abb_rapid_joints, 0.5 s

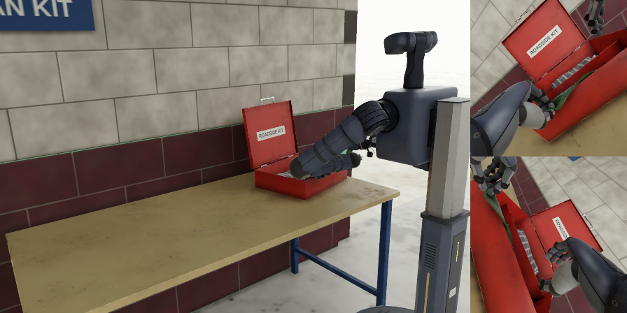R joints 4 24 -9 112 48 -39 -47, 566 -174 151, 65 10 -75, 49 70 52, 44, tips 15 17 124, 21 76 125, 4 76 125, -12 77 122, -27 79 109. L joints 48 25 -95 116 -20 -98 96, 477 40 105, 48 5 -88, -87 -9 -48, 0, tips 16 -45 122, 20 -58 125, 4 -56 124, -13 -53 122, -28 -54 109. Torso joints 782. Base. Camera -775 1375 697, 80 -54 -25, -56 -82 -4
T_ROB_R: MoveAbsJ [3.7,23.8,-8.6,111.8,47.8,-39.3,-47.2], vmax, fine, tool0;
T_ROB_R: g_MoveTo 43.7;
T_ROB_R: Set_thumb [14.6,17.5,124.2];
T_ROB_R: Set_index [21.2,76.1,125.3];
T_ROB_R: Set_middle [4.0,76.3,125.3];
T_ROB_R: Set_ring [-12.3,77.3,122.0];
T_ROB_R: Set_little [-27.1,78.7,109.4];
T_ROB_L: MoveAbsJ [47.5,24.9,-94.6,115.8,-19.6,-97.7,96.1], vmax, fine, tool0;
T_ROB_L: g_MoveTo 0.0;
T_ROB_L: Set_thumb [15.6,-44.6,121.9];
T_ROB_L: Set_index [20.5,-58.3,125.3];
T_ROB_L: Set_middle [3.7,-55.9,124.3];
T_ROB_L: Set_ring [-12.6,-52.7,121.7];
T_ROB_L: Set_little [-28.0,-54.0,109.4];
Set_torso [782.0];
Set_base [0.0,0.0,0.0];

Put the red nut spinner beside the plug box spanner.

T_ROB_R: MoveAbsJ [10.9,11.5,-7.9,108.9,24.7,-56.6,-25.1], vmax, fine, tool0;
T_ROB_R: g_MoveTo 43.4;
T_ROB_R: Set_thumb [14.7,17.3,124.2];
T_ROB_R: Set_index [21.2,75.9,125.2];
T_ROB_R: Set_middle [4.0,76.0,125.2];
T_ROB_R: Set_little [-27.2,78.8,109.4];
T_ROB_L: MoveAbsJ [47.5,24.9,-94.6,115.7,-19.7,-97.6,96.2], vmax, fine, tool0;
T_ROB_L: Set_thumb [16.3,-53.9,118.2];
T_ROB_L: Set_index [20.0,-49.1,122.1];
T_ROB_L: Set_middle [4.1,-53.8,123.1];
T_ROB_L: Set_ring [-12.6,-53.3,121.7];
T_ROB_L: Set_little [-28.0,-54.5,109.4];
